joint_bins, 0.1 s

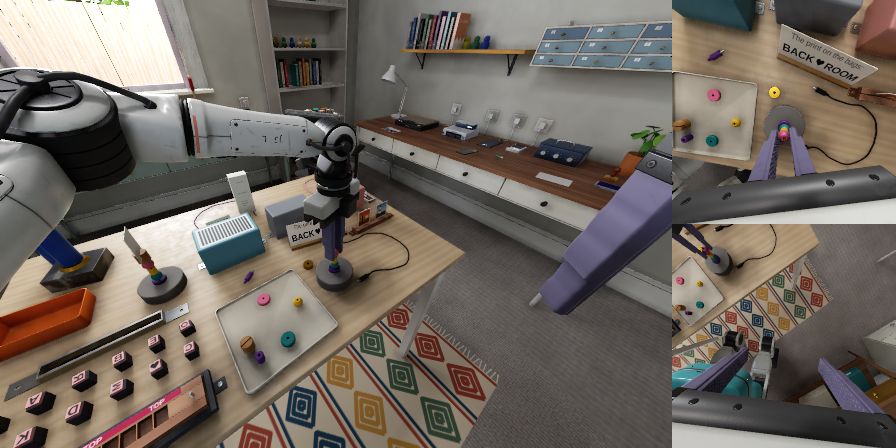R joints -8 132 47 119 -37 94 -128, 287 -237 310, 0 0 -100, 0 -100 0, 128. L joints 110 11 -115 71 -65 78 -65, 532 54 96, 0 0 -100, 88 -48 0, 21. Torso joints 211. Base. Head 6 38. Camera 156 9 473, 78 8 -62, 11 -99 0

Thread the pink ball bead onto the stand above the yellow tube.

128 128 128 128 128 128 128 255 128 128 128 128 128 128 128 65 128 128 128 128 128 128
